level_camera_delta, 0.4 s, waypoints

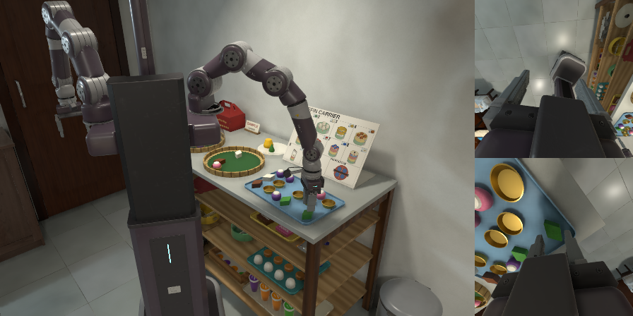R 250 729 1109, -1 100 1, 11 1 -99, 42. L -717 520 1404, 0 100 0, 90 0 44, 94. Base. Camera 790, -1 43 90, 100 3 0

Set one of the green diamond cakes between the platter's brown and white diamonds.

R500503500500500500500 L500500500
